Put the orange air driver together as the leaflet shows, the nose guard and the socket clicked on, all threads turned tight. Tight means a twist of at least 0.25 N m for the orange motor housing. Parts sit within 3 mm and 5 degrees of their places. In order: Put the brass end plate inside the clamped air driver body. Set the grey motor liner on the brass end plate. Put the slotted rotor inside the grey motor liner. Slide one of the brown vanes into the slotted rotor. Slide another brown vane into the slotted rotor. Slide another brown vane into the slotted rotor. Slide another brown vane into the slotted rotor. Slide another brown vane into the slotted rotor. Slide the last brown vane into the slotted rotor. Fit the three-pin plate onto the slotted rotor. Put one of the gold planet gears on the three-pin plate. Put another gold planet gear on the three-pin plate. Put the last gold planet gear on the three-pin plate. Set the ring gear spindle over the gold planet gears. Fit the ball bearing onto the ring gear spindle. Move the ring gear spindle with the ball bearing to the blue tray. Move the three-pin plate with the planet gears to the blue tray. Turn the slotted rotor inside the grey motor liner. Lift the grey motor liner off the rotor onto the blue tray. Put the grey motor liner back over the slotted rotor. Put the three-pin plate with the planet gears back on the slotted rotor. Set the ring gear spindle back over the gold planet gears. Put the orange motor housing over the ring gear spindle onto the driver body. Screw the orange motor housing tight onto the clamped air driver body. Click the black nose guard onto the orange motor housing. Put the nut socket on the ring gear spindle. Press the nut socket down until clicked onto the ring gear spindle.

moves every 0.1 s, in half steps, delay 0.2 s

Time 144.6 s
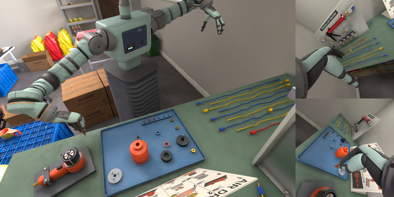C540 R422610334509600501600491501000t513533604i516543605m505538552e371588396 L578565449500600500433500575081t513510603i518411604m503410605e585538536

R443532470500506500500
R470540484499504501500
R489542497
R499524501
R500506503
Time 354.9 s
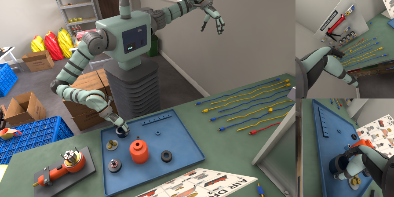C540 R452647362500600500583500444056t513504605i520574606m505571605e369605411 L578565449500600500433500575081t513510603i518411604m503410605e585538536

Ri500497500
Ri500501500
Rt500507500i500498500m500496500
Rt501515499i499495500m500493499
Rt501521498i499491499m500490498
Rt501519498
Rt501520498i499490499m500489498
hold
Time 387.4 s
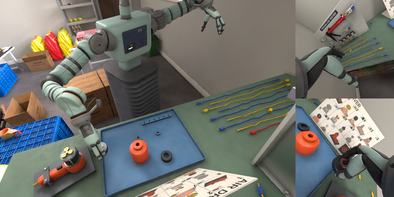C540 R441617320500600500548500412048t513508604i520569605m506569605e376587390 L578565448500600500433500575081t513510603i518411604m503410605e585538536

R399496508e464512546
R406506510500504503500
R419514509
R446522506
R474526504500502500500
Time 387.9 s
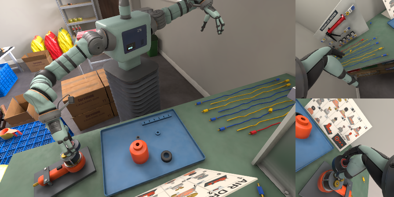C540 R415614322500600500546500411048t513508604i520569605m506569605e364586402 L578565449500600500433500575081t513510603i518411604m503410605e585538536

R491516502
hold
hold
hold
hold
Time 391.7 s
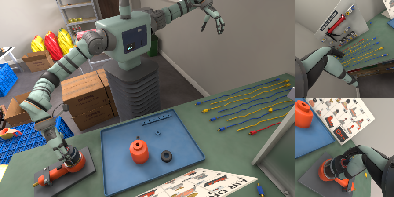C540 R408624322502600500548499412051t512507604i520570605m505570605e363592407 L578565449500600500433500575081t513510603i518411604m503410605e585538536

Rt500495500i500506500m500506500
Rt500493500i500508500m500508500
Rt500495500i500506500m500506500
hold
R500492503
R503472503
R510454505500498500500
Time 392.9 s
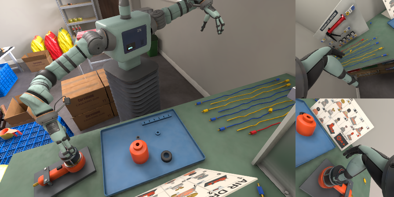C540 R417616323502600500553499415067t512499604i520579605m506579605e364586403 L578565449500600500433500575081t513510603i518411604m503410605e585538536

R604494514500478500500
R604496514499476499500
R606498512499476499500
R606498512500478500500
R603504512500478500500e573526461
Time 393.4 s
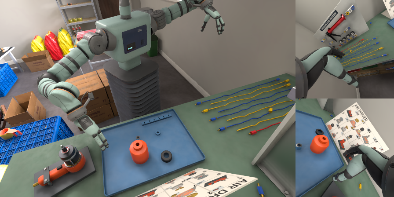C540 R445615326500600500570500428067t512499604i520579605m506579605e376586391 L578565449500600500433500575081t513510603i518411604m503410605e585538536

R594520512499480499500
R577534511499482499500
R544540506499488499500
R514540504
R500524503
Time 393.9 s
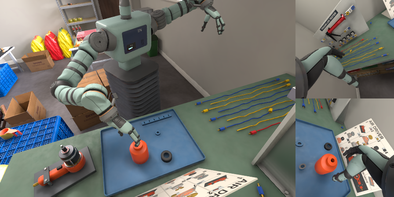C540 R471620328499600500582501443067t512499604i520579605m506579605e393593382 L578565449500600500433500575081t513510603i518411604m503410605e585538536

hold
hold
hold
hold
hold
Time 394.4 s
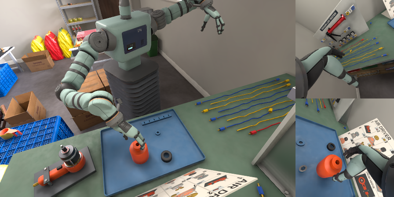C540 R473626329500600500583500445067t512499604i520579605m506579605e395596383 L578565449500600500433500575081t513510603i518411604m503410605e585538536

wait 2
R510510505t500503500i500498500m500497500
R519524507t500505500i500495500m500495500
R513526505
R503520503t500505500i500495500m500496500
R500510503t500505500i499498500
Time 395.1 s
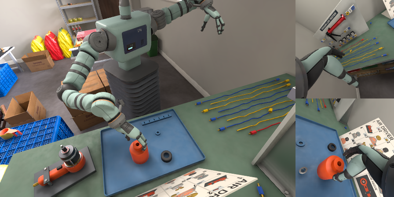C540 R476629329500600500583500445063t512502604i520577605m505577605e397598383 L578565449500600500433500575081t513510603i518411604m503410605e585538536

Rt500502500i500498500m500498500
Rt500506500i500497500m500497500
Rt501500500i500499500m500499500
Rt500502500i500498500m500498500
Rt500504500i500495500m500495500
hold
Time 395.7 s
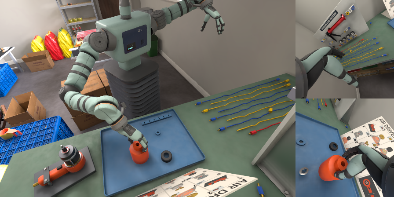C540 R476632329500600500583500445050t513508605i520571605m505571605e397600384 L578565449500600500433500575081t513510603i518411604m503410605e585538536

Rt500504500i500495500m500495500
Rt500504500i500495500m500495500
Rt500504500i500495500m500495500
Rt500504500i500495500m500495500
Rt500499500i500495500m500495500
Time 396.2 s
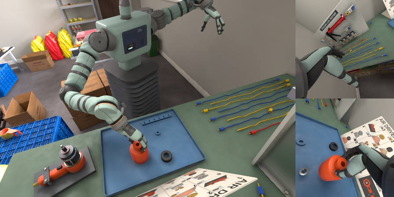C540 R476632329500600500583500445039t513513605i520564605m505564605e397599384 L578565449500600500433500575081t513510603i518411604m503410605e585538536

Rt500503499i500498499m500498499
Rt501511498i499496499m500496498
Rt501520496i499494498m500494497
Rt501521496i499492499m500492498
Ri499490498m500491498
hold
Rm499490497
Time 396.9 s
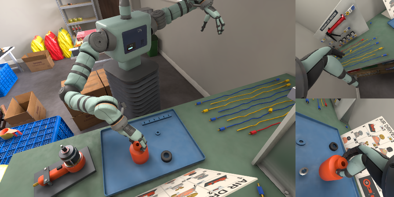C540 R476632329500600500583500445033t513516604i520561605m505562605e397600384 L578565449500600500433500575081t513510603i518411604m503410605e585538536

hold
hold
R499470501
R499442501500502500500
R499418501500504500500
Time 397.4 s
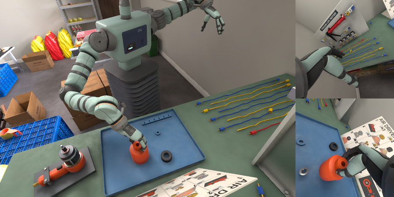C540 R476631329500600500583500445033t513516604i520561605m505562605e397600384 L578565449500600500433500575081t513510603i518411604m503410605e585538536

R498402504500506500500e502456479
R498392504500508500500
R496390501500508500500
R480394499500508500500
R462400497500508500500
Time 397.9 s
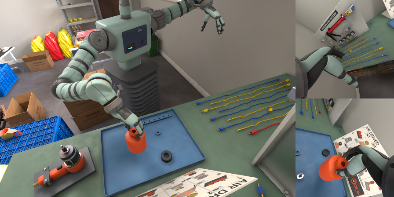C540 R476607329500600500580500441033t513516604i520561605m505562605e397588379 L578565449500600500433500575081t513510603i518411604m503410605e585538536

R437420490500510500500
R414442483500514500500e451462517
R402468478500514500500e449480524
R397488472500514500500e450490529
R395496471500516500500e455496530
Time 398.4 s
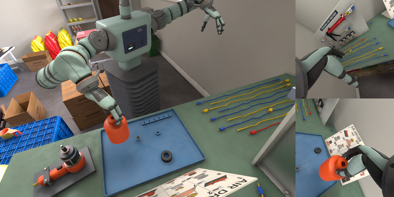C540 R460586326500600500574499432033t513516604i520561605m505562605e388573378 L578565449500600500433500575081t513510603i518411604m503410605e585538536

R395498474501516501500
R395498482501514501500
R393498489499516501500
R392502500499516501500
R395506512500514503500e465530539
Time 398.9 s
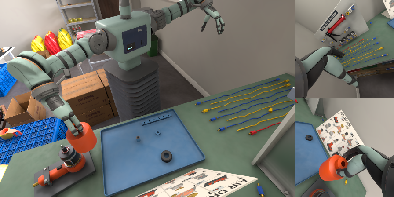C540 R431586319501600500564500423033t513516604i520561605m505562605e375572387 L578565448500600500433500575081t513510603i518411604m503410605e585538536

R410518520500514503500
R431534522501512501500
R461550516
R488562508
R500556503
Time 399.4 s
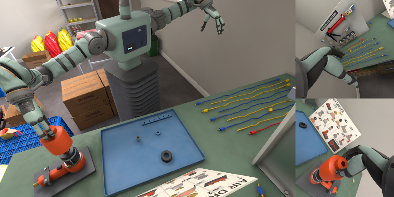C540 R408592322501600500554499416033t513516604i520561605m505561605e366580398 L578565449500600500433500575081t513510603i518411604m503410605e585538536

R500544503
R500522503
hold
hold
hold
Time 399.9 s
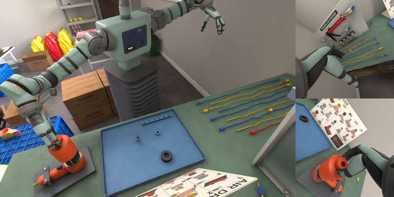C540 R408604322500600500554500416033t513516604i520561605m505561605e366589402 L578565448500600500433500575081t513510603i518411604m503410605e585538536

hold
R500496503
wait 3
R501496504
R501498504
R500500503501500499500
R501500501
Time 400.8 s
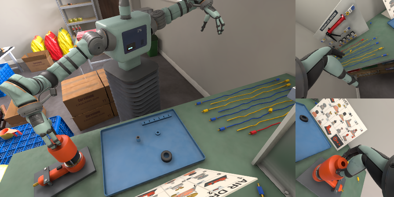C540 R408604322500600500554500416033t513516604i520561605m505561605e366589402 L578565449500600500433500575081t513510603i518411604m503410605e585538536

hold
R500498503
R498500504
R500500503
R500500503e506510500
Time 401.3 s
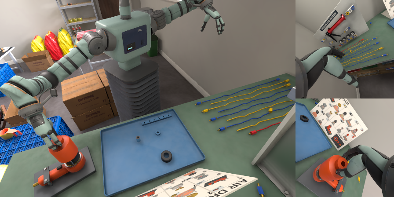C540 R408605322501600501554501416033t513516604i520561605m505561605e366589402 L578565448500600500433500575081t513510603i518411604m503410605e585538536

R501504504
R501506504
R500506503
R500506503
R500506503
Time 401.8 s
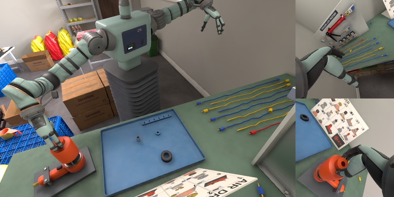C540 R408607322501600501554500416033t513516604i520561605m505561605e367591402 L578565448500600500433500575081t513510603i518411604m503410605e585538536

R500506503
R500506503
R500506503
R500506503
R500504503
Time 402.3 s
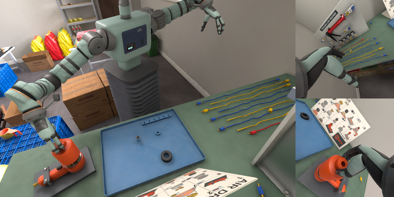C540 R408611322501600501554500416033t513516604i520561605m505561605e367593403 L578565448500600500433500575081t513510603i518411604m503410605e585538536

R500500503
R500498503
R501498504
R501500504
R500500503
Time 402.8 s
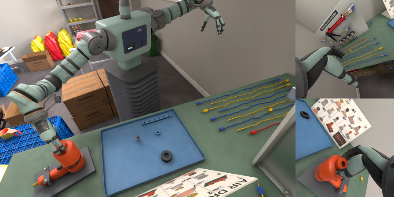C540 R408613322501600501554501416033t513516604i520561605m505561605e368594403 L578565448500600500433500575081t513510603i518411604m503410605e585538536

R500500503
R501502504499500501500
R501506504497500503500
R500506503
R500506503
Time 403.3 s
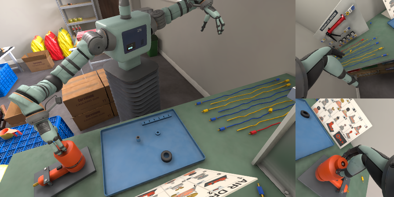C540 R408614322500600501554500416033t513516604i520561605m505561605e368595404 L578565448500600500433500575081t513510603i518411604m503410605e585538536

R500504503
R500500503
R500498503
hold
hold
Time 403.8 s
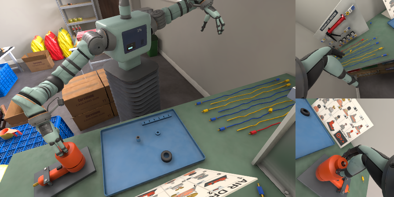C540 R408616322500600500554500416033t513516604i520561605m505561605e368597405 L578565449500600500433500575081t513510603i518411604m503410605e585538536

R500498503500510500500t501517496m501491498
R500498503500520500500t500516496i498491498m501492498
R499498501500536500500t501515497i498492498e500504503
R499498501500554500500m500492498
R500498503500574500500t503514497m500493498
R500498503500590500500i499493499e508490482
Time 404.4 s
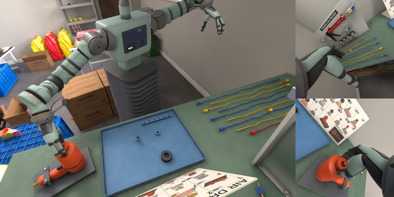C540 R408616322500600500535500406033t511516604i520561605m506562605e368597405 L578565449500600500433500575081t513510603i518411604m503410605e585538536

R500498503501598499500
R500498503501600499500
R500500503500600500500e539484448
R500498503500596500500
R500498503500582500500e535462449
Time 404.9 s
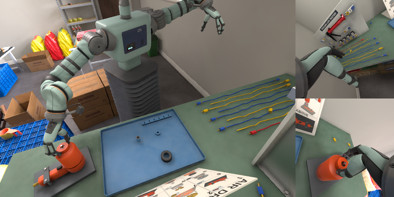C540 R408616322500600500451501413033t512516604i520561605m506562605e371593399 L578565449500600500433500575081t513510603i518411604m503410605e585538536

R500498503501562501500e518434457
R500498503501536501500t503513498m499492498
hold
hold
hold
